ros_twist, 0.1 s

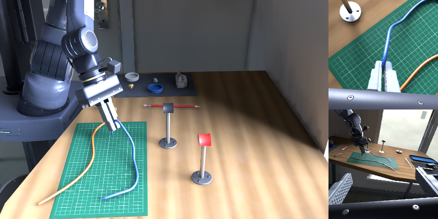R 457 -81 1049, -11 99 -7, 95 12 28, 110. L 270 441 898, 24 38 -89, 85 -52 0, 5. Camera 1048 688 1419, -85 -12 -51, -14 99 0

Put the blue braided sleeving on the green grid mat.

right_twist: {linear: {x: 0.000, y: 0.000, z: 0.000}, angular: {x: 0.00, y: 0.00, z: 0.00}}
right_gripper: {position: 0.110}
left_twist: {linear: {x: -0.068, y: -0.036, z: -0.064}, angular: {x: -0.04, y: 0.01, z: -0.07}}
left_gripper: {position: 0.000}
